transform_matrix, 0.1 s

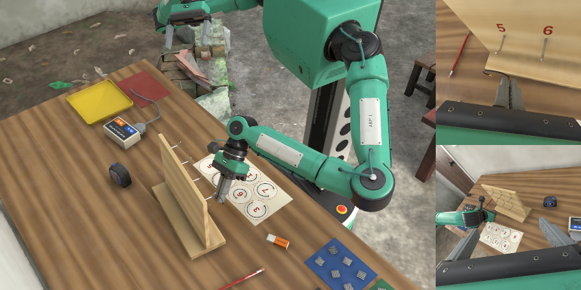R 483 -56 367, 50 68 -53, 66 -70 -28, 110. L 570 300 83, 55 34 -76, 10 -93 -34, 4. Camera 923 981 1081, -32 -62 -71, -88 48 -2
right matrix: 0.560 0.660 0.501 0.483 0.213 -0.699 0.683 -0.056 0.801 -0.275 -0.532 0.367; gripper: 0.110
left matrix: 0.830 0.104 0.548 0.570 -0.107 -0.935 0.339 0.300 0.548 -0.339 -0.765 0.083; gripper: 0.004

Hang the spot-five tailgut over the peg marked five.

right matrix: 0.559 0.660 0.502 0.483 0.213 -0.699 0.683 -0.056 0.802 -0.275 -0.531 0.367
left matrix: 0.818 0.085 0.569 0.574 -0.143 -0.928 0.344 0.300 0.557 -0.363 -0.747 0.082; gripper: 0.005
